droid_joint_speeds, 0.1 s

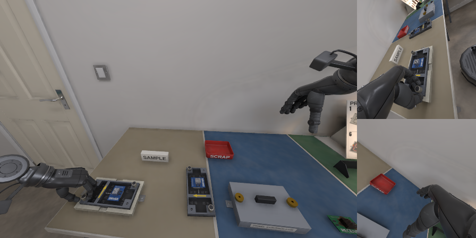R joints 116 57 -67 93 -100 96 -147, 534 -325 310, 0 0 -100, 100 0 0, 96, tips 15 -12 123, 21 106 124, 4 106 125, -13 107 122, -28 104 102. L joints 114 96 -108 113 112 -61 -46, 383 387 42, 0 1 -100, -56 83 1, 20, tips 15 -29 124, 24 -64 126, 6 -64 125, -10 -42 63, -21 -38 57. Torso joints 188. Base. Camera 166 10 498, 87 9 -48, 10 -100 -1

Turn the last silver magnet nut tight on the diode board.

[0.00, 0.00, 0.00, 0.00, 0.00, 0.00, 0.00, 0.00, 0.000, 0.000, 0.000, 0.000, 0.000, 0.000, 0.000, 0.000, 0.000, 0.000, 0.000, 0.000, 0.000, 0.000, 0.000, -0.25, 0.24, 0.24, 0.67, -1.52, 0.32, 2.56, 0.80, 0.000, 0.000, 0.000, 0.000, 0.000, 0.000, 0.000, 0.000, 0.000, 0.000, 0.000, 0.000, 0.000, 0.000, 0.000, 0.001, 0.000, 0.000, 0.00]
